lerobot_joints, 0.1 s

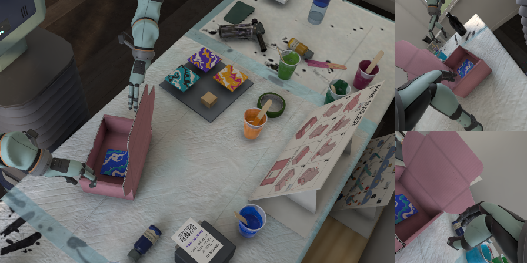R joints 84 84 -101 125 31 -34 88, 483 -234 162, 19 9 -98, 89 41 21, 34, tips 13 16 105, 18 62 105, 3 62 105. L joints 109 57 -131 119 25 -7 70, 412 117 112, 1 0 -100, -35 94 -1, 81, tips 11 12 103, 20 -107 94, 4 -108 101. Torso joints 251. Base. Camera 928 -532 1089, -24 52 -82, 88 48 5
{"right_j1.pos": 84.5, "right_j2.pos": 84.3, "right_j3.pos": -101.2, "right_j4.pos": 124.8, "right_j5.pos": 31.3, "right_j6.pos": -34.1, "right_j7.pos": 88.5, "right_grip.pos": 42, "right_thumb_x.pos": 12.9, "right_thumb_y.pos": 15.7, "right_thumb_z.pos": 104.7, "right_index_x.pos": 17.9, "right_index_y.pos": 62.5, "right_index_z.pos": 105.2, "right_middle_x.pos": 3.4, "right_middle_y.pos": 62.3, "right_middle_z.pos": 105.2, "left_j1.pos": 108.7, "left_j2.pos": 57.0, "left_j3.pos": -131.2, "left_j4.pos": 118.9, "left_j5.pos": 24.8, "left_j6.pos": -6.5, "left_j7.pos": 70.5, "left_grip.pos": 100, "left_thumb_x.pos": 11.4, "left_thumb_y.pos": 11.9, "left_thumb_z.pos": 102.6, "left_index_x.pos": 20.4, "left_index_y.pos": -107.5, "left_index_z.pos": 94.3, "left_middle_x.pos": 3.7, "left_middle_y.pos": -108.3, "left_middle_z.pos": 100.6, "t1.pos": 250.7, "forward.pos": 0.0, "left.pos": 0.0, "turn_left.pos": 0.0}

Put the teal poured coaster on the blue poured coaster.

{"right_j1.pos": 84.5, "right_j2.pos": 84.2, "right_j3.pos": -101.3, "right_j4.pos": 124.8, "right_j5.pos": 31.4, "right_j6.pos": -34.2, "right_j7.pos": 88.5, "right_grip.pos": 42, "right_thumb_x.pos": 12.9, "right_thumb_y.pos": 16.0, "right_thumb_z.pos": 104.6, "right_index_x.pos": 17.8, "right_index_y.pos": 62.3, "right_index_z.pos": 105.2, "right_middle_x.pos": 4.1, "right_middle_y.pos": 62.2, "right_middle_z.pos": 104.6, "left_j1.pos": 108.3, "left_j2.pos": 65.2, "left_j3.pos": -134.4, "left_j4.pos": 121.2, "left_j5.pos": 24.0, "left_j6.pos": -6.4, "left_j7.pos": 68.9, "left_grip.pos": 100, "left_thumb_x.pos": 11.4, "left_thumb_y.pos": 12.3, "left_thumb_z.pos": 102.6, "left_index_x.pos": 20.5, "left_index_y.pos": -107.7, "left_index_z.pos": 94.4, "left_middle_x.pos": 3.6, "left_middle_y.pos": -108.9, "left_middle_z.pos": 100.3, "t1.pos": 250.6, "forward.pos": 0.0, "left.pos": 0.1, "turn_left.pos": 0.0}
